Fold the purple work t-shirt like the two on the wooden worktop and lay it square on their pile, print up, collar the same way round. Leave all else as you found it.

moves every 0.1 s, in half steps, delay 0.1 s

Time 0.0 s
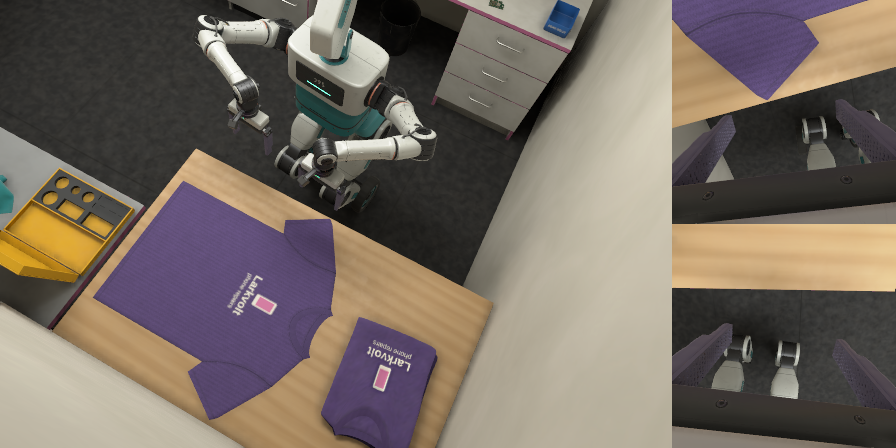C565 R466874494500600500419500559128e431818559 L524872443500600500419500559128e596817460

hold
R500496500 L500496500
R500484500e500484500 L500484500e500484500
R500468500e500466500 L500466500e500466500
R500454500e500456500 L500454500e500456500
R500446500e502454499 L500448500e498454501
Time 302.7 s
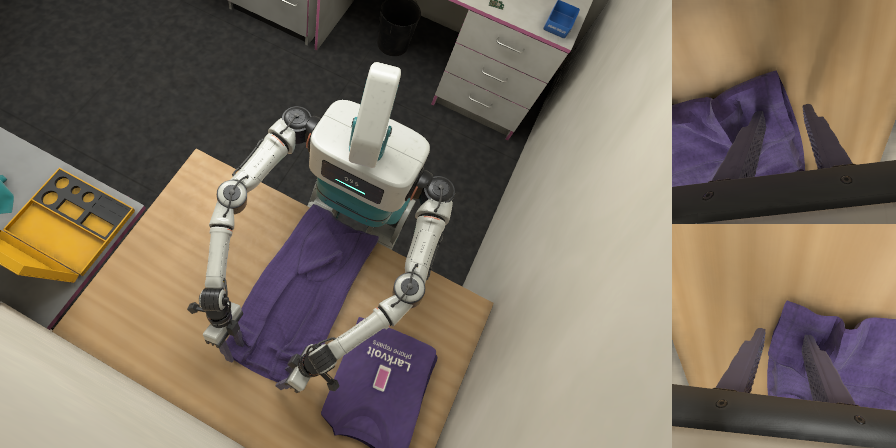C565 R460910323516592463546526585047e457838422 L498910304461592494454475415048e583839353

hold
R501508502
hold
hold
R502510508504500499500 L504508507503500497500
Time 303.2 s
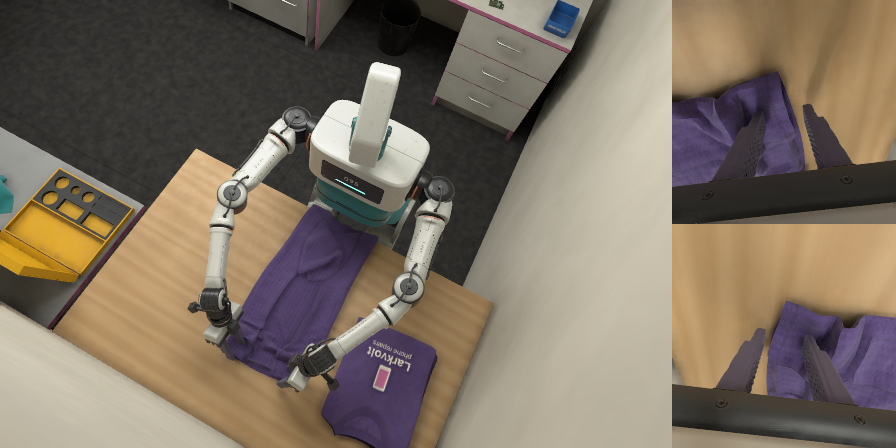C565 R460910324517592465546524585047e458838422 L499910305462592495454477415048e583839353

R506510515507500496500 L507510512507500496500
R512512522511500495500 L511510520509500495500
R515512527513500494500 L515512527512500493500
R517512533514500492500 L519512532514500492500
R518514537516500491500 L519512534516502490500
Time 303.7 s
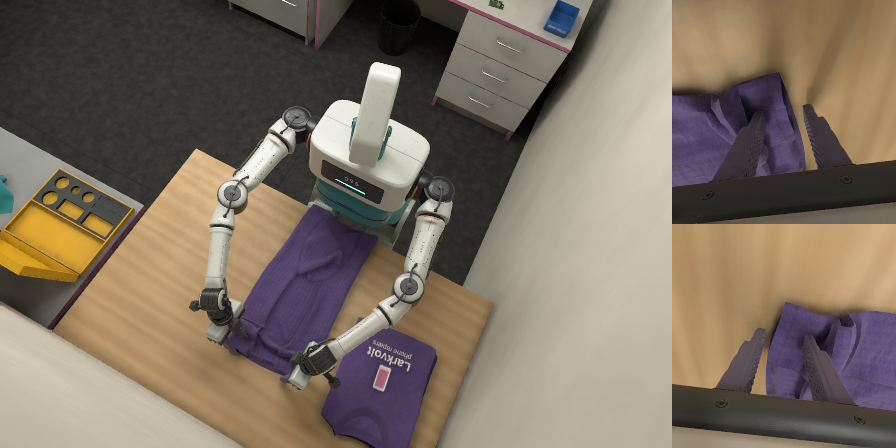C565 R463911329521594473547515587047e458838421 L501911309466594503453486413048e583839353

R518514537516500491500 L519514534516502490500
R519512534516498491500 L518512535516500491500
R516512531516498491500 L518512530514500492500
R515512525512500493500 L515510525512500493500
R510510522509500495500 L512510522511500493500
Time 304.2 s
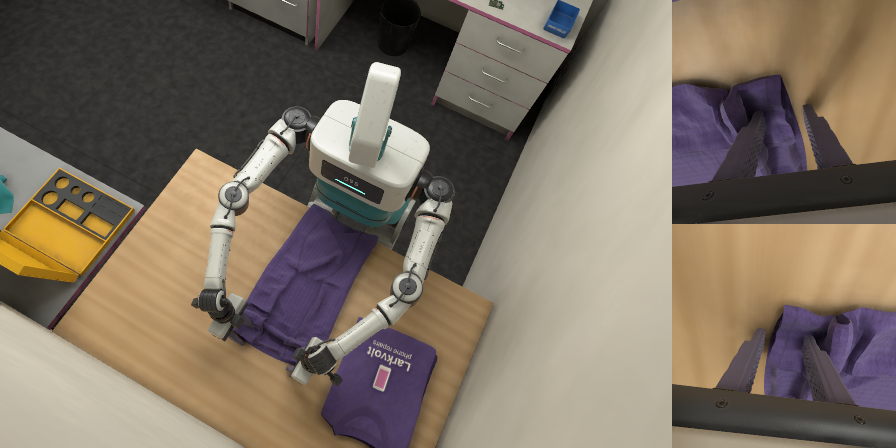C565 R467912337529595486547499588047e459839421 L506912318473595516452501412048e582840354

R507510517508500498500 L509510516507500496500
R505510509506500498500
hold
L502508501
hold
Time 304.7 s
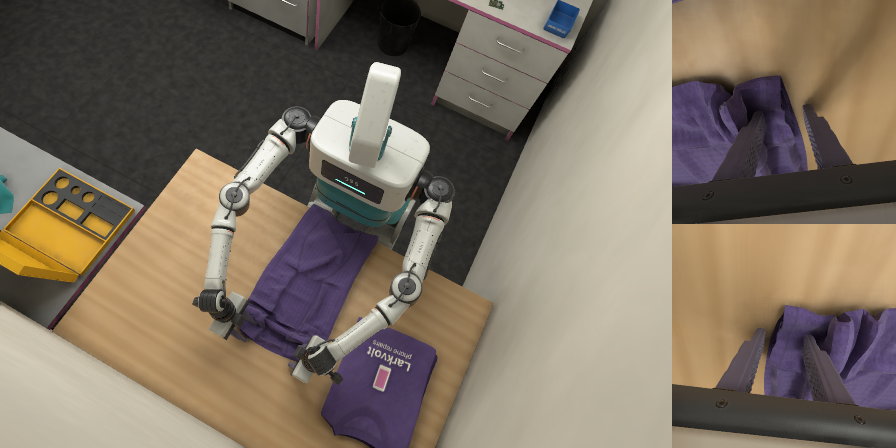C565 R469912340530595490547494588047e459839420 L507912320475595520452506413048e582840354

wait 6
R501508502500500500496 L502508499499500498496
hold
R499506502 L502506499
hold
R498508501501500502495 L501506498500500500495
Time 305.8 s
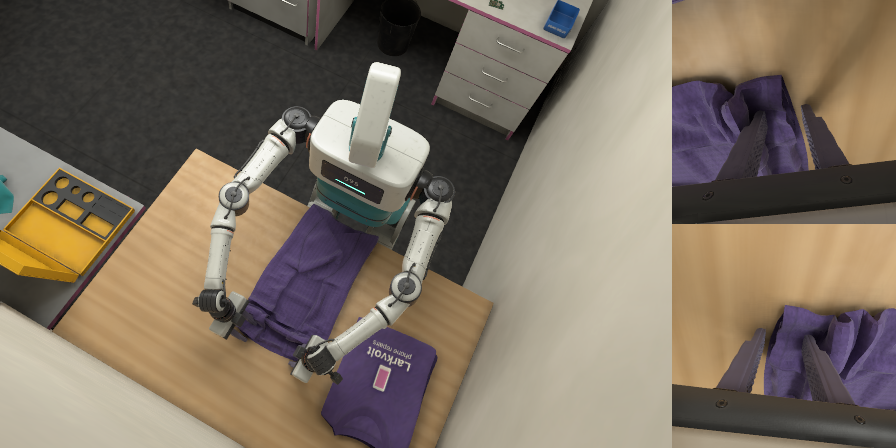C565 R469912340531595490547494588043e459839421 L507912320476595520452506413044e582840354

L502506499
R501508502502500499494 L502506501500500500495
R501506504 L503506503
R502508506502502499495 L503506503501500498494
R502508508 L503506505
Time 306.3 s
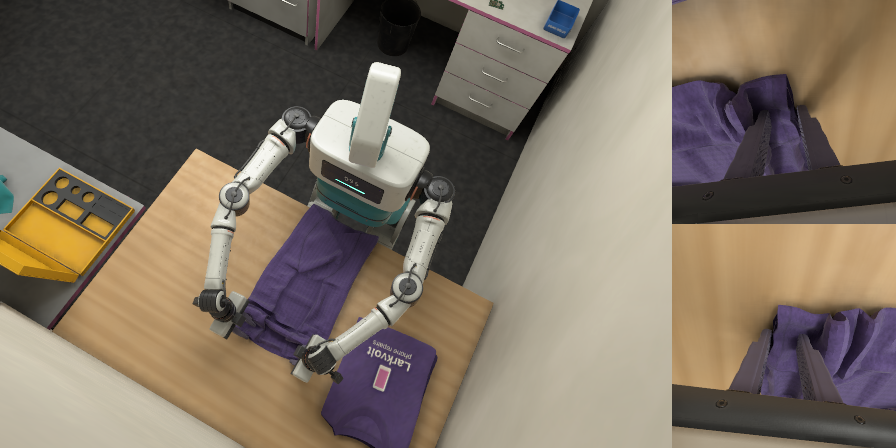C565 R469912341531595490547494588033e459839421 L507912321475595520452506413034e583840353

R502508506500500500495 L503508503500500500495
R502506506 L505506505
R502506506499500502496 L505506505498498501496e518494491
R502506508497500503500 L503506505496498501500e527490493
R502506508497500503500 L503506505495500503500
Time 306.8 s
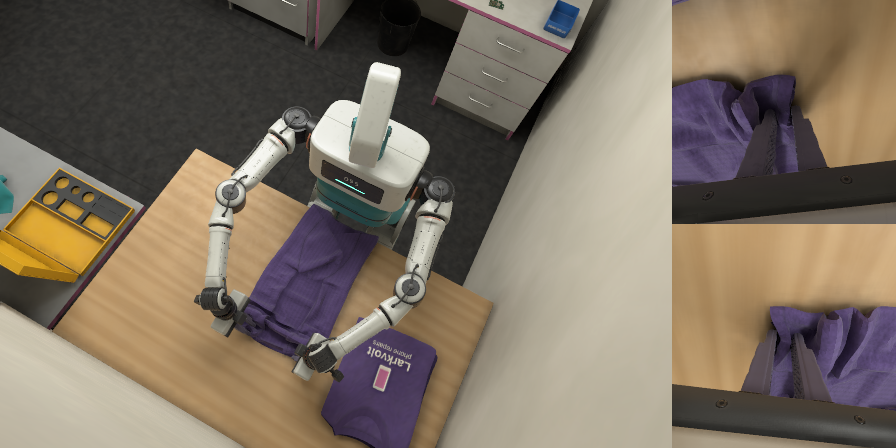C565 R470912342530595490548494588019e456838423 L508912322475595520452506412020e585839353

R502506506497500503500 L505506505495500503500
R502506506497500503500 L505506505496500501500
R501506504496500501500
L502506501500500500500
hold
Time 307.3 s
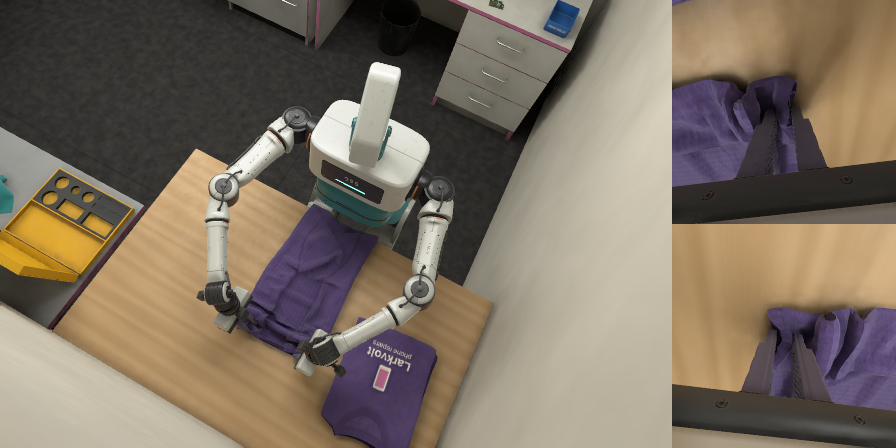C565 R470912343528595486548499588019e451837427 L509912323473595516452501412019e590838351

hold
R501506504502500499495 L502506501499500498495
R501506504500500500490 L502506501498500499490
R501506504 L503506503
R502506506501500502490 L503506503500500500490
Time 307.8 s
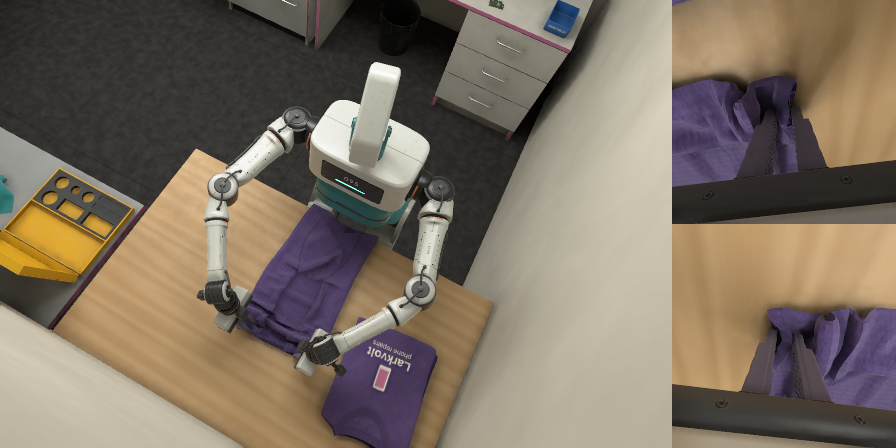C565 R471912343528595485548500588015e450837428 L509912324473595515452500412014e591837351

R500508506501500502495 L504506501500500500495
R502508506500500500495 L505506505500500500495
R502508506
R502508506 L503506503
hold
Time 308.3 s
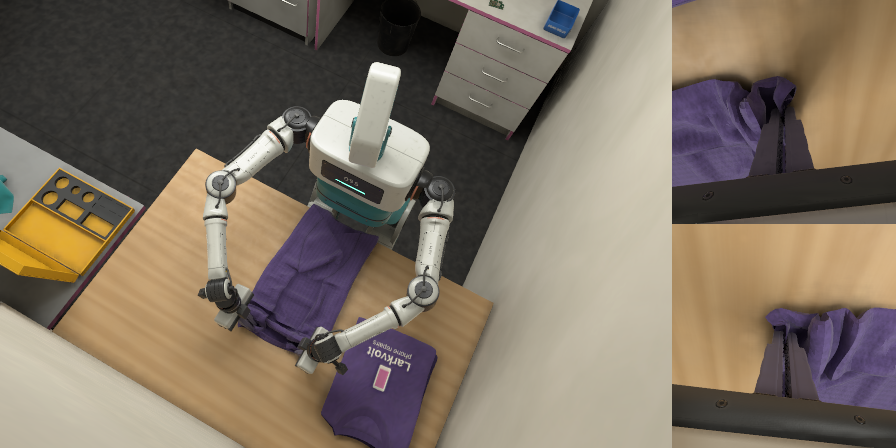C565 R471912344528595484548501588004e449837429 L509912324472595515452500412004e593837350

R499508504502500501490
hold
hold
R499500502 L502500499
R498492501e501488498 L501490498
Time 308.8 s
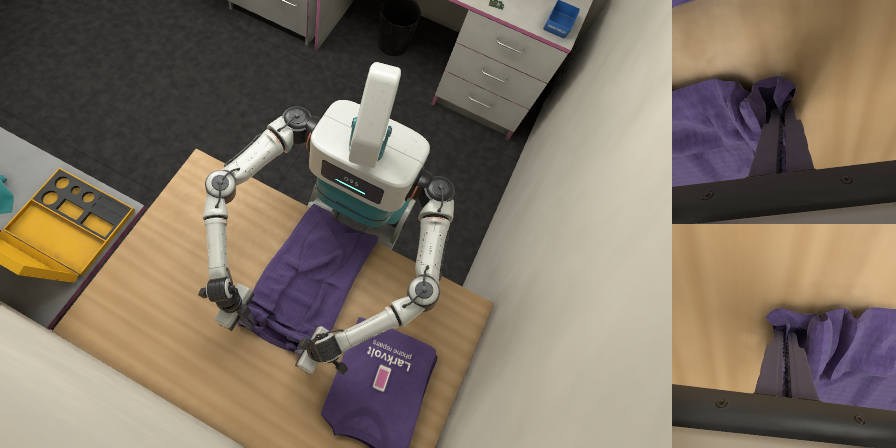C565 R471912344527595484548501588003e449837429 L509912325472595515452500412004e593837350

R497476497498500501500 L499474496498500501500
R498458494496500501500 L497456495
R497442495496500501500 L496442493497500503500
R496436493497500503500 L496436493497500503500
R496432493497500503500 L498434494496500501500
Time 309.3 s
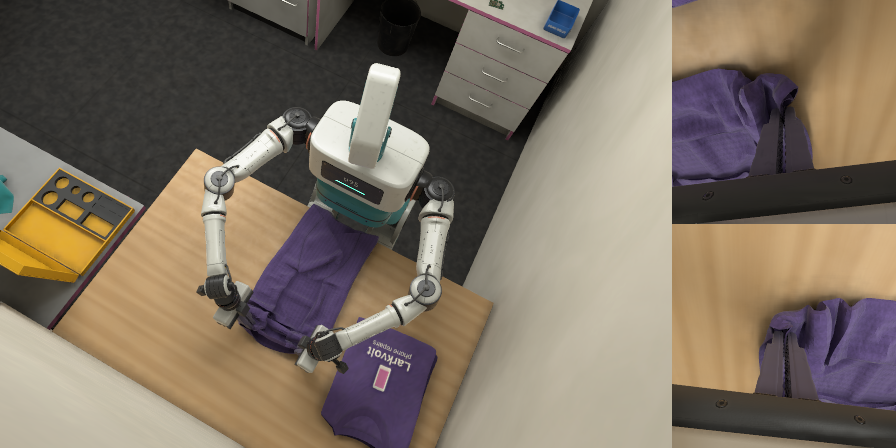C565 R471903343527595483547502588003e448832430 L509903323472595513452498412004e594833350

R497434495496500501500 L497434497496500501500
R498442499498500501500 L499442498
R501454502 L500454500
R502474501 L501476502
hold
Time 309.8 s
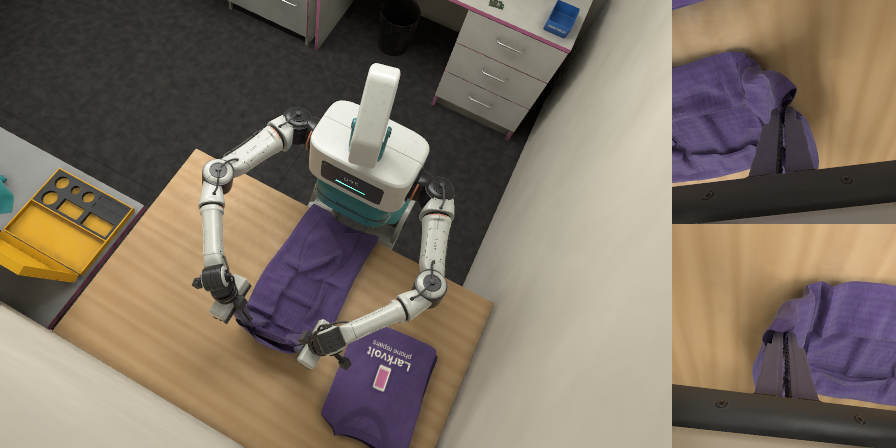C565 R470886343525595481547505588003e448823431 L509886323471595511452495413004e595825350

L500500500
hold
hold
hold
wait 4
R499482498498500501500 L499484498499500502500
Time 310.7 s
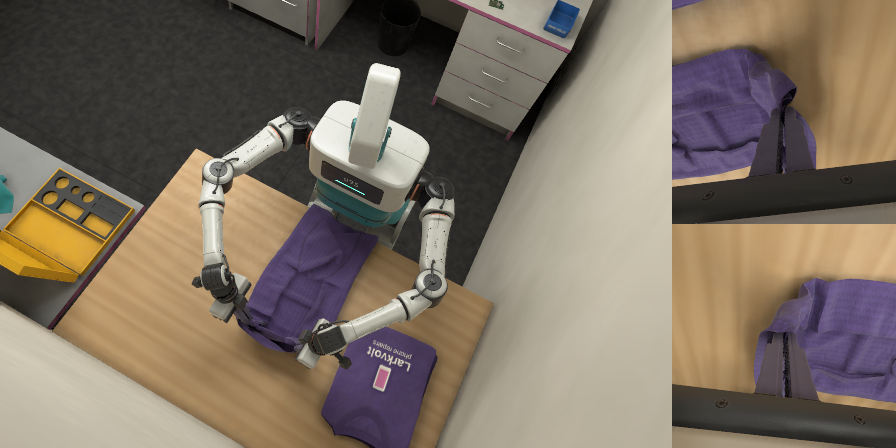C565 R470886343525595481547505588003e448823431 L509886323471595511452495413004e595825350

R499464496497500503500 L499464498495500503500e508474500
R498444499493500504500 L499444498493500504500
R498432499491500505500 L498432499493500504500
R498428499493500504500 L499428496493500504500
R502430499493500504500 L500428500493500504500
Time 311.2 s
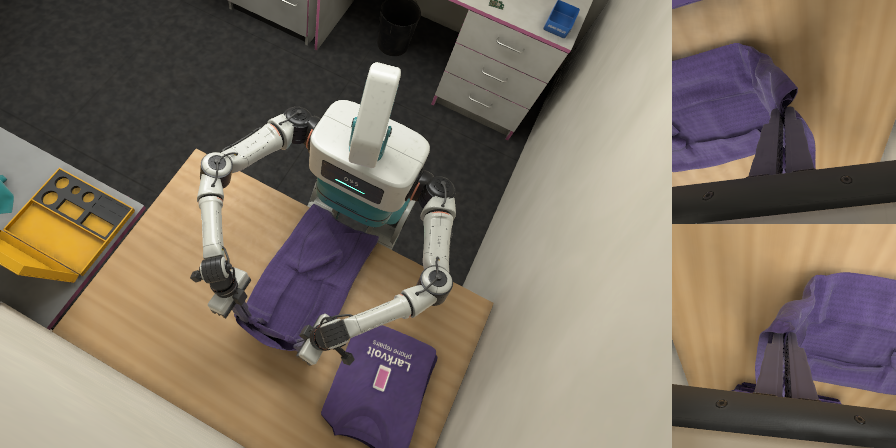C565 R470875342523594476547510587003e448818433 L508875322468595507452490413004e597819351

R505434503 L503434505
R505440511 L505440511
R509448518502500499500 L509448518502500499500
R513454526504500499500 L512456524503500497500
R515464525503500497500 L515466525503500497500
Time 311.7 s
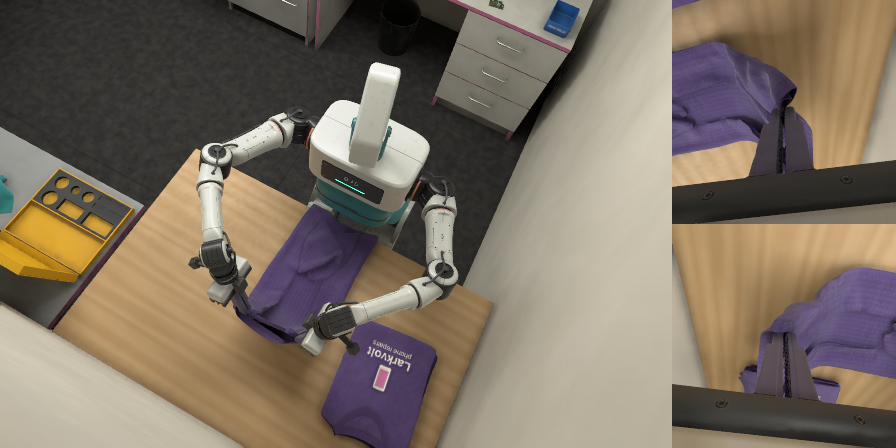C565 R471857344521594474547513587003e448810435 L509857324467594504452487413004e598811353

R512478522503500497500 L512478524503500497500
R508492514 L508490514
R503498505
R500500500 L500500500
hold
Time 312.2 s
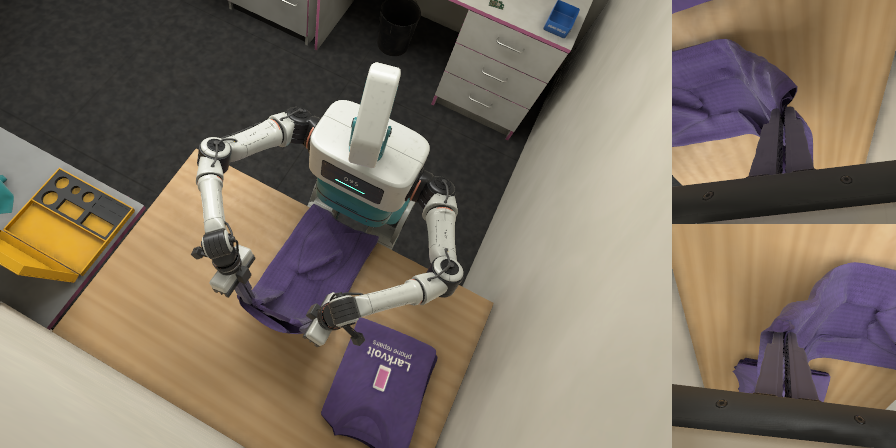C565 R474852349523594476547511587003e448807437 L512852329468595506452490413004e600808353

hold
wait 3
B499500500
B494500500
B483500500
B470500500
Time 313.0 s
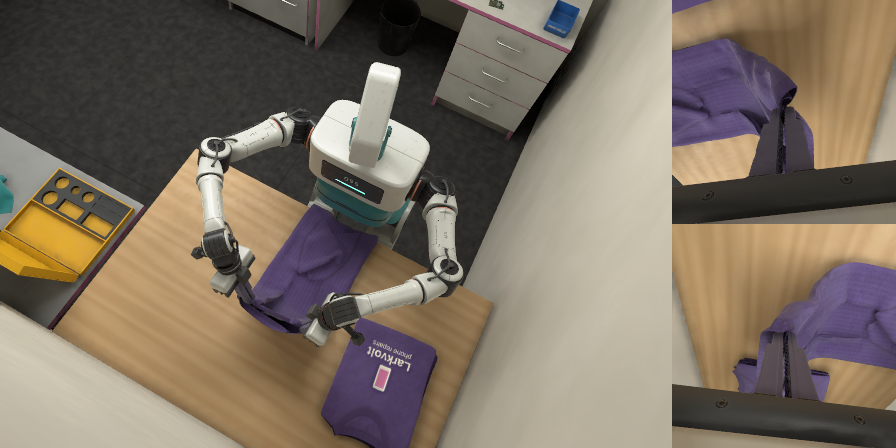C565 R474852350523594476547510587003e448807438 L512852330469595506452490413004e600808354

B458500500
B448500499
B442500499
B439500499
B440500500
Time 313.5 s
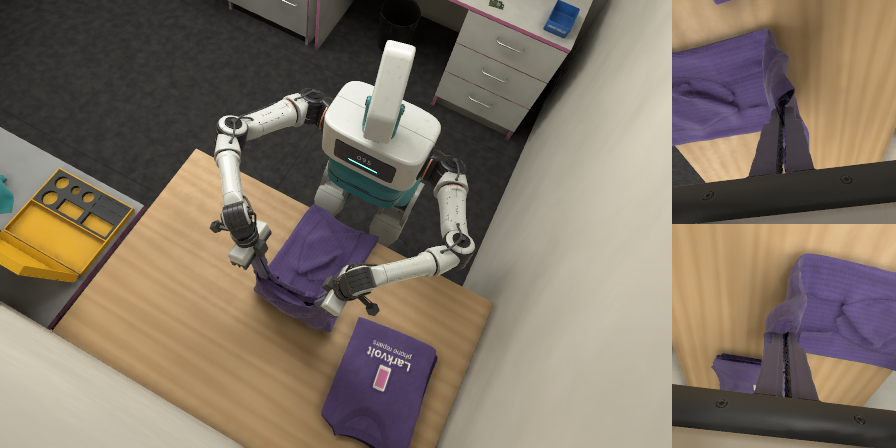C565 R485852371523594476548511587003e460807459 L524852351468595506452490413004e612808375

B444500500
B450500500
B460500499
B472500499
B486500500
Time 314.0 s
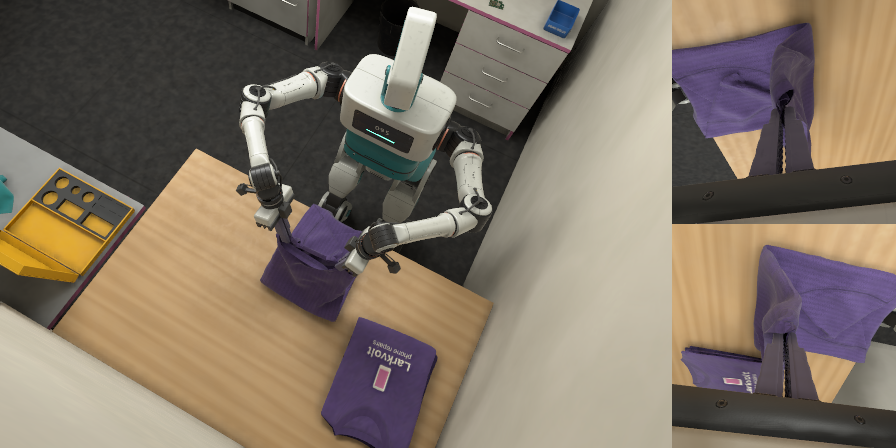C565 R499852397523594476548511587003e474807485 L538852377468595506452489413004e626808401

hold
hold
hold
hold
hold
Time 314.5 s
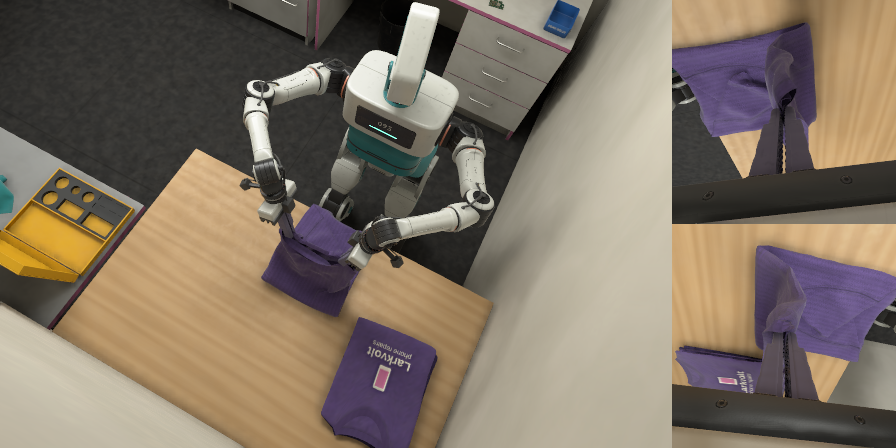C565 R501852400523594476548511587003e475807488 L539852379468595506452490413004e627808404

hold
hold
hold
hold
hold
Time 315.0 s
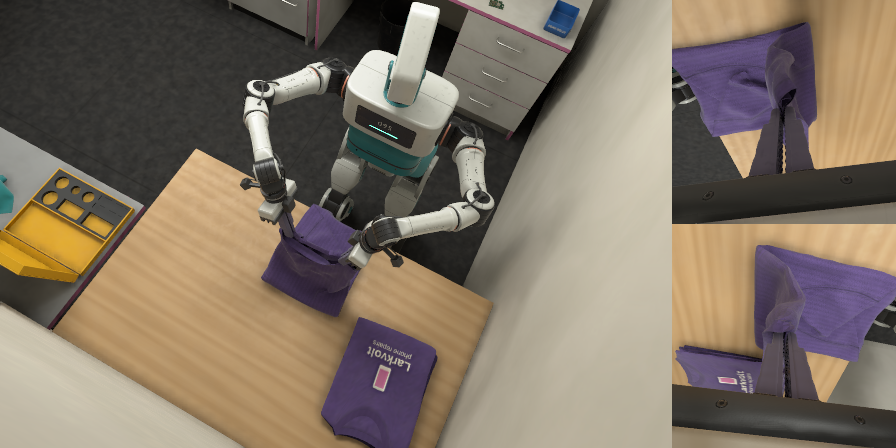C565 R501852400523594476548511587003e475807488 L539852380468595506452490413004e627808404

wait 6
R508510512 L506510513
R513520524 L513520525
R515528533501500502500 L520528534498498501500
R519532538 L521532538
R522538542498500501500 L522538542501500502500
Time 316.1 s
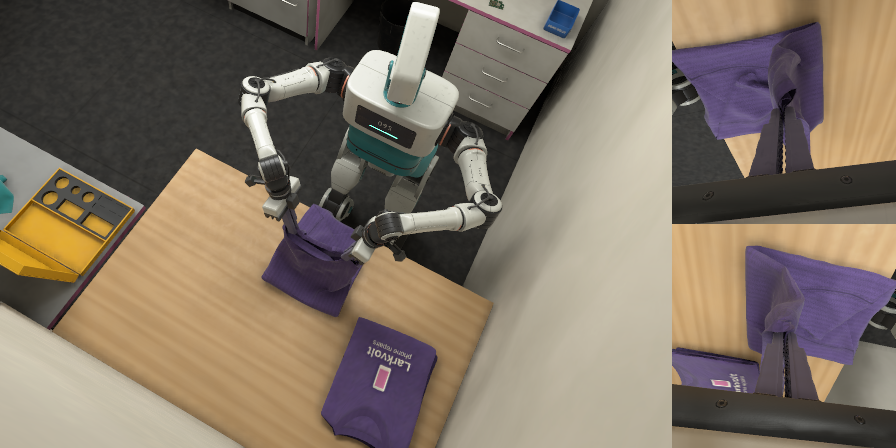C565 R504857405522595476548511587003e472808492 L542857385468595505453488413004e633809403

R524542543 L523542546
R526546549498500501500 L525548547498500501500
R526552551 L528552548
R527558553498498501500 L529558552498500501500
R526562551496498501500 L527560553497502503500
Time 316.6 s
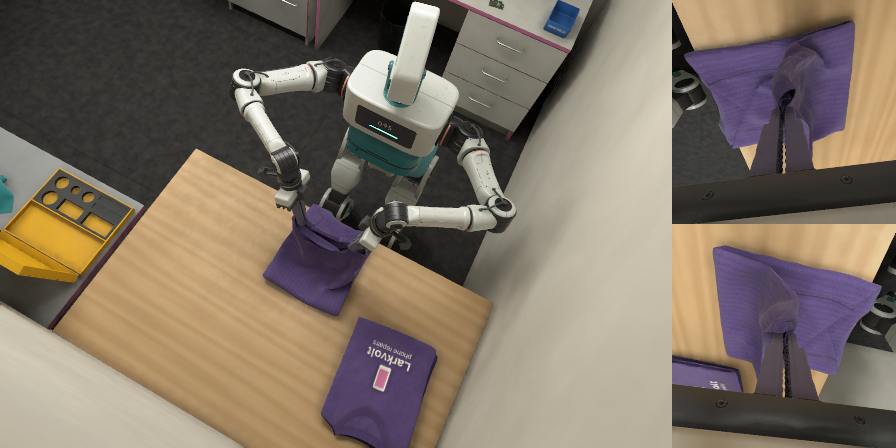C565 R511870418521594474548513587003e464812502 L549870398467594503453487413004e645814402

R526562551496500501500e482514534 L526562551497502503500e536516503
R526562551497500503500 L526564549496500501500
R525560547495500503500 L525562547497500503500
R522560544495500503500 L522560544495500503500
R521556538494500502500 L521556538495500503500
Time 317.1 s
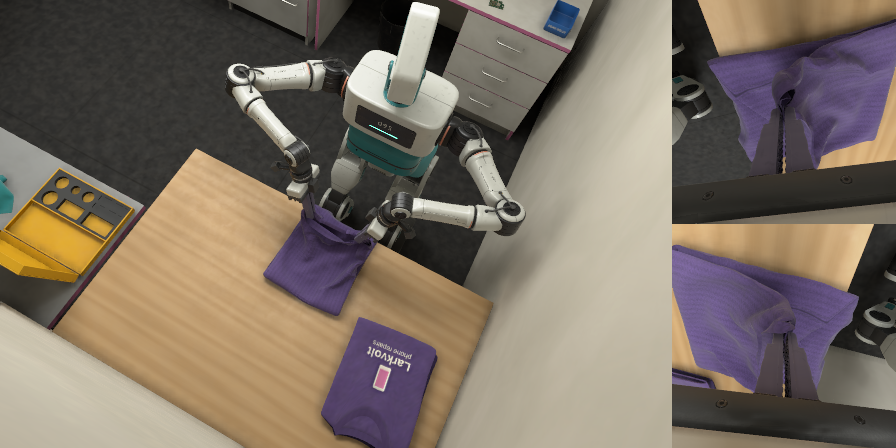C565 R518887432519593469547519586003e459818511 L556887412464593499453482414004e654819402

R517552533496500501500 L518550535496500501500
R514546527497500503500 L514544529496500501500
R512540522497500503500 L512540522497500503500
R511534518 L511534518
R508526514498500501500 L508528514498500501500
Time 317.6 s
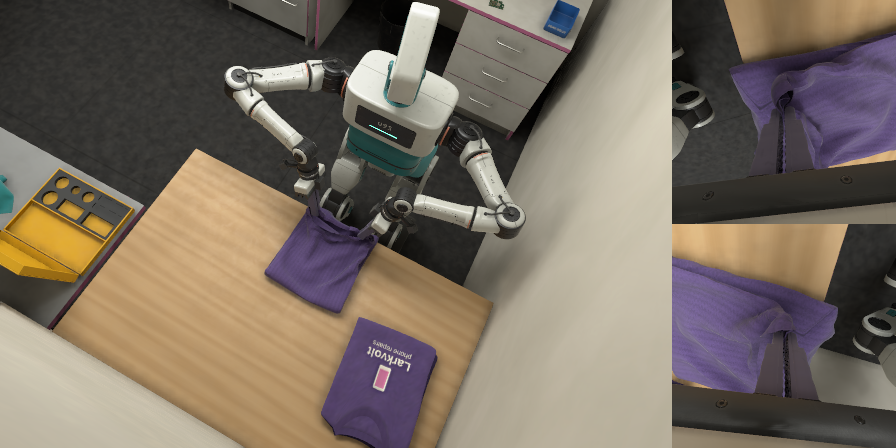C565 R522901440517593466547523585003e457824514 L561901420462592496454477414004e657826402

R502516508 L504516507
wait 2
R500498500
hold
R500500500498500501500
R500500500
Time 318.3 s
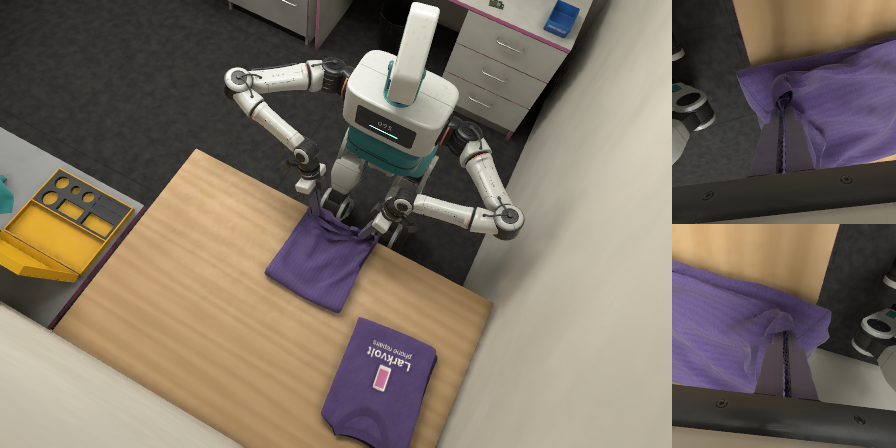C565 R523903441517592465547524585003e457825514 L561903421462592495454476415004e657827402

hold
hold
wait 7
R503510505504500499500e501496496 L504510507502500499500e500498500
R508520512507500496500 L508522512505500497500
R508524514509500495500 L508524512509500495500
